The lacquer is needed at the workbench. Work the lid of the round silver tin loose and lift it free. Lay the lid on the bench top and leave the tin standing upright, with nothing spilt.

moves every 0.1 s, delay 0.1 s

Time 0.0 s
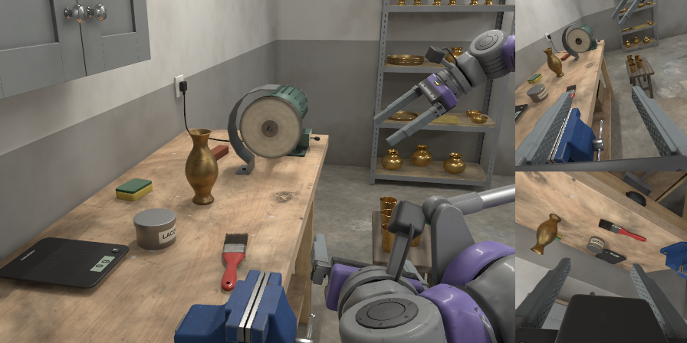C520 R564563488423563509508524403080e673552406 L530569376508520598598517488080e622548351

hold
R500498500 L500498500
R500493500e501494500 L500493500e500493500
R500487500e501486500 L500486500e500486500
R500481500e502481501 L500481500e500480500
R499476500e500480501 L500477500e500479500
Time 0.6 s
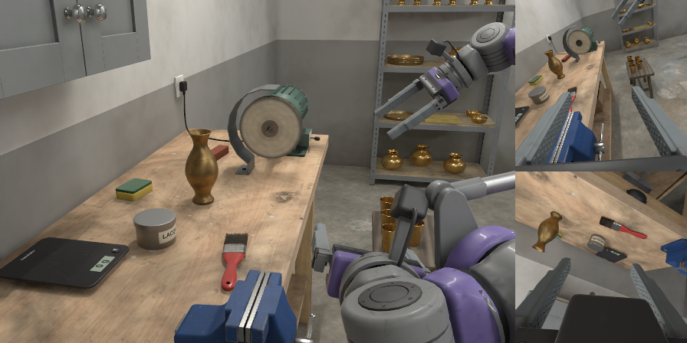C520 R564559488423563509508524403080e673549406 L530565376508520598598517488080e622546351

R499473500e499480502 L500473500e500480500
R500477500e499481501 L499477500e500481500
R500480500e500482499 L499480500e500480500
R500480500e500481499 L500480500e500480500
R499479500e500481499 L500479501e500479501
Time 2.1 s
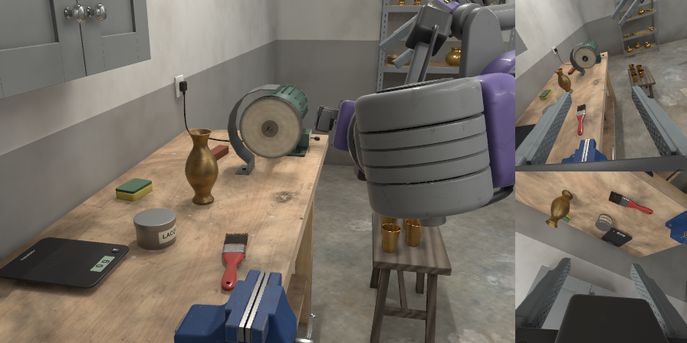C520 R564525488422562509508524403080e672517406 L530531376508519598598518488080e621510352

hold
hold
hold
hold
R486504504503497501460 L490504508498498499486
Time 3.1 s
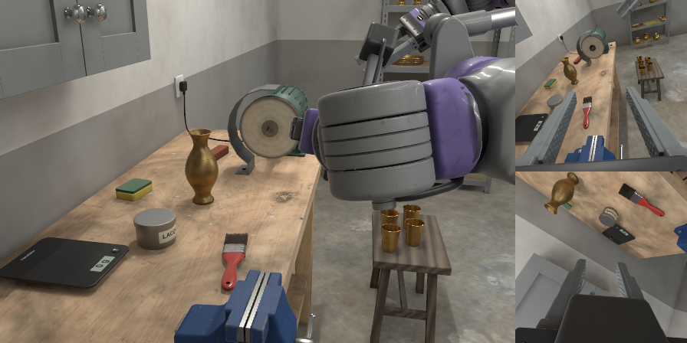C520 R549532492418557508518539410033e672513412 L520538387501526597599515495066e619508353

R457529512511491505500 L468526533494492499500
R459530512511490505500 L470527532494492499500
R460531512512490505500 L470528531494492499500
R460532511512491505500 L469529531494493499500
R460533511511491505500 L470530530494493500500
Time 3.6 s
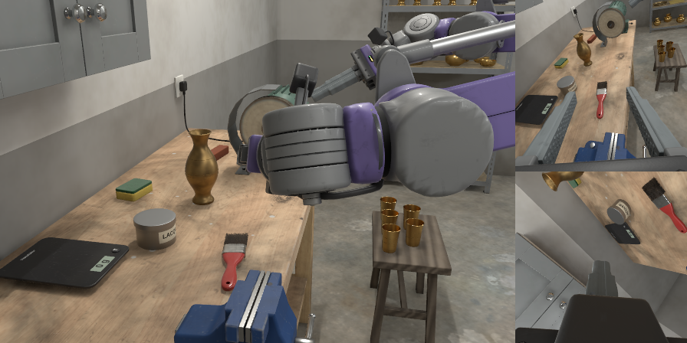C520 R526549498412547504528559424000e661508426 L503552404489537592599513507066e613509353

R461534511511491505500 L470530529495492500500
R462534511511491505500 L471531529495492499500
R463534510511490505500 L472532529494493499500
R463535510511490504500 L472532529494493499500
R463536510511491504500 L472532529494492499500
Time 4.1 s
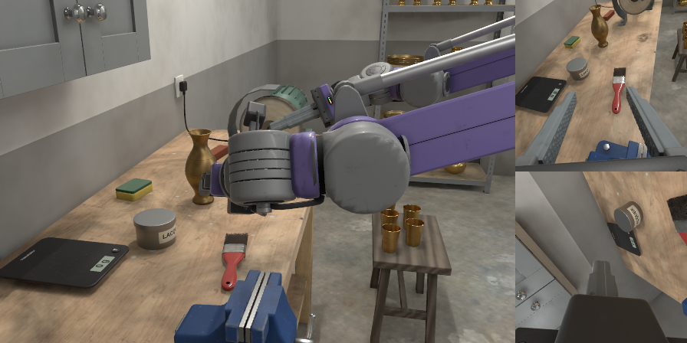C520 R505567504408538497533576444000e641508444 L487569421478546586598513518066e602513356

R463536510511491505500 L472533528494492499500
R464536510511490505500 L473533528494493500500
R464536509511490504500 L473534528494493500500
R464537509512491504500 L474534527494493499500
R464537508511491505500 L474535527495493499500
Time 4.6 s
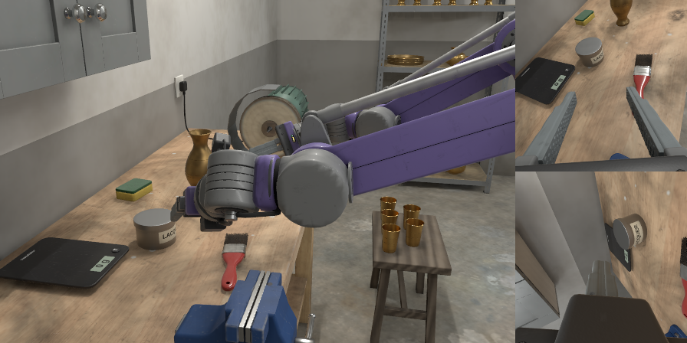C520 R485587509406531487534588467000e617517461 L472588436468555577595514529066e589520363

R464537508511491505500 L475535527495493499500
R463537508511491505500 L476535527494493499500
R464535507511490504500 L477535526494492499500
R466532506511491504500 L479533523494492500500
R470527504511491505500 L482530520494493500500
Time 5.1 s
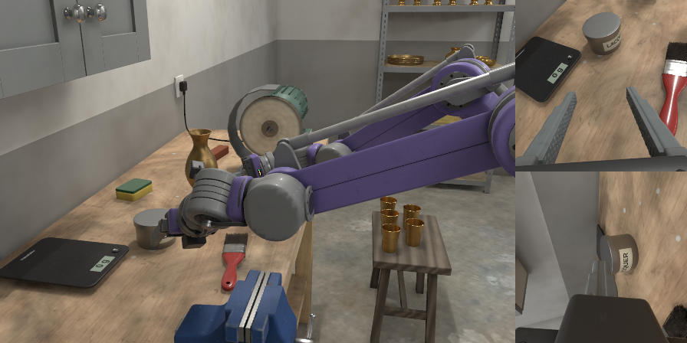C520 R465607513407527476529595493000e597538475 L459607450460563566590515540066e576532373

R477520502509493504500 L488523516496495499500
R484514500507495503500 L492516511497496499500
R491506499504497502500 L496507505498497500500
L499502501
hold
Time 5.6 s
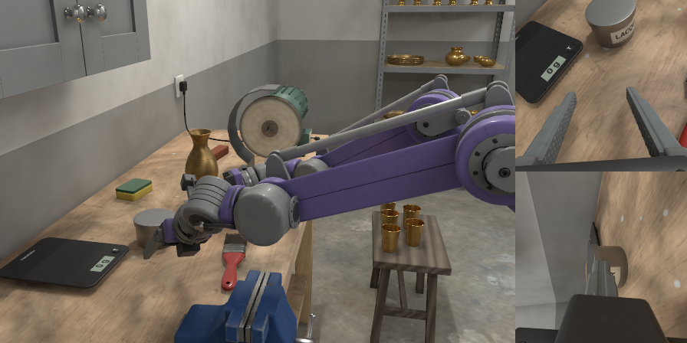C520 R456615513408524470523597508000e588554480 L454616457456568559587517546066e571541380

hold
R493505501500502499500
R485510502500503499500 L500501500499500500500
R478514501499505500500 L499503500498500499500
R474515501499506500500 L499503501498500499500
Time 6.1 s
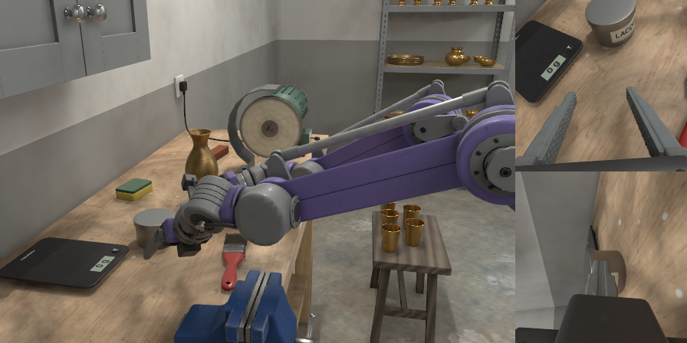C520 R452618514407525473524597507000e586556480 L454617457456568558587517546066e571541380

R471515500499506500500 L499503501498500499500
R470514499499506500500 L499504501
R472511497500505500500 L499504501498499499500
R475508495500504500500 L499504501498499499500
R481504495 L499504502498500499500
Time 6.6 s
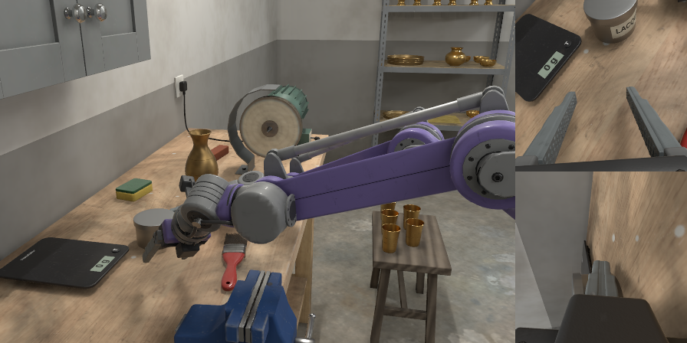C520 R436625513405525482525597503000e580570478 L453619457456571555587517546066e570542381

R487502494 L499504502498500499500
R492501493 L499503501
R495501491 L499503501499500499500
R498500489500498500500 L499503501498499499500
R499499488500496500500 L499503502498499499500
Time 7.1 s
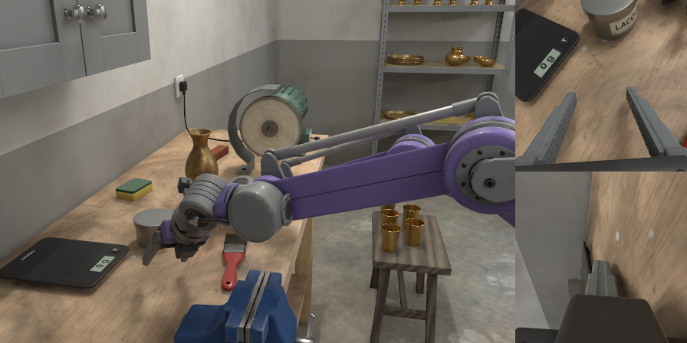C520 R431626509405525483525597502000e577576476 L453621458458573553587517546066e569545382

R500499484500495500500 L499504502498500499500
R501500478500493500500 L498504502498500499500
R502500472500491500500 L498503502498500499500
R503500469500490500500 L499503502498500499500
R504500469500489500500 L499503502
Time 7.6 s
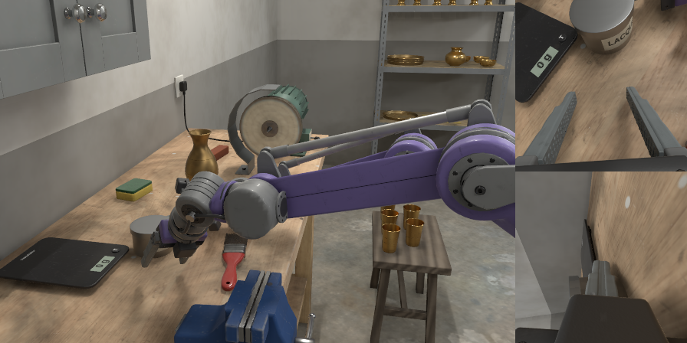C520 R431626498408525471524597506000e576575475 L452622459459576550587517546066e568547384

R505500472500490500500 L499502502498499499500
R504500477500492500500 L499502502
R504500481500493500500 L500502502498500499500
R504500486500495500500
R503500490500497500500 L499500500499500500500
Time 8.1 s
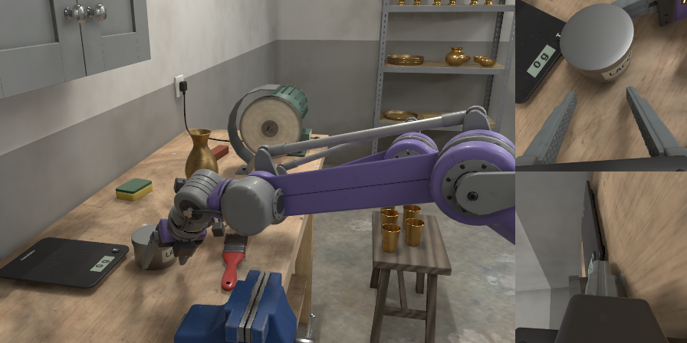C520 R434626485413525457523597509000e576574472 L452624460460578547587517546066e567550385

R501500494500498500500 L499500500
hold
R500500500
hold
L500500501
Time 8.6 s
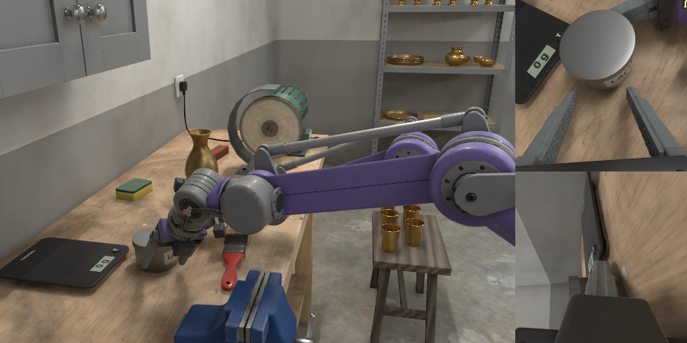C520 R434626482414525455523597510000e575574472 L451624460460579547587518546066e567550385

R499500501 L496501506
R497500501 L492502511
L493502511
R500500499 L495501508
R502500497 L497501506
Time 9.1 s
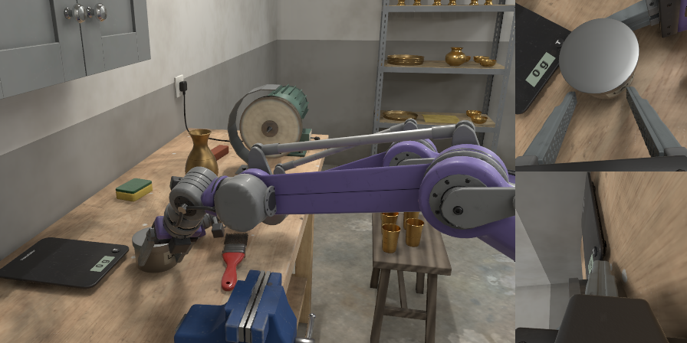C520 R433626483414525455523597510000e575575472 L449624464460579547587517545066e565555387

R502500495 L497502506
R502500494 L496503507
R503500494 L495504507
R503500493
hold
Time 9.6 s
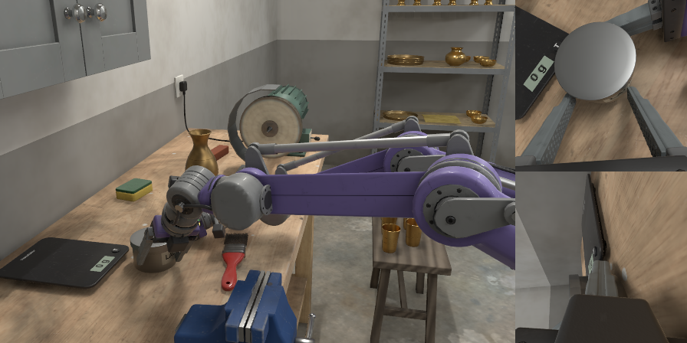C520 R434626483413525456523597510000e575573472 L448625465461579547588517545068e563559388

hold
R502500492499498500523
hold
hold
L497502506501499501500
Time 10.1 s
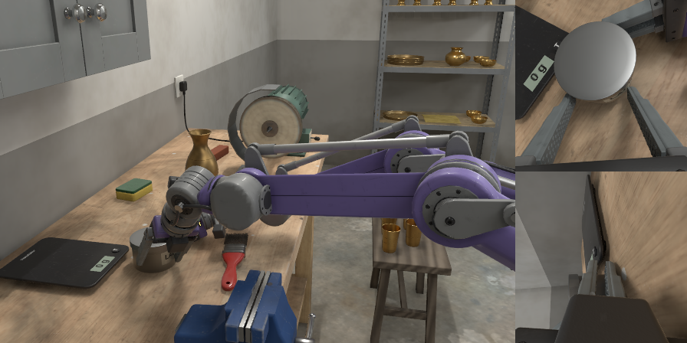C520 R434626483413524457523597509016e576573472 L448625465461580546588517545068e563559389

hold
hold
hold
hold
R499502497 L500499500501499501504
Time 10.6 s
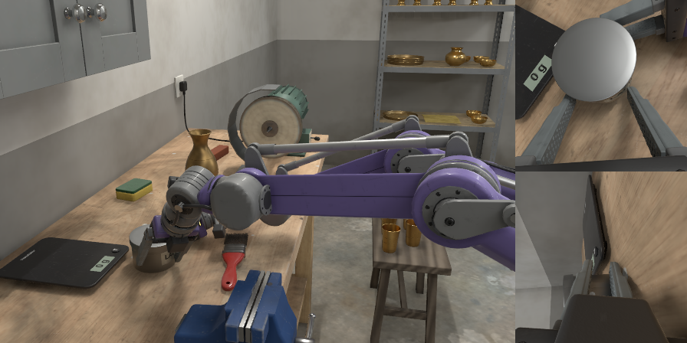C520 R434626483413524457522597509022e576573472 L448625465461580546588517545068e563559389

R498501502 L503497496
R501500509500498499500 L504496492
R506499517 L503496491
R516495520501500499500 L505493489
R524491519 L507491485
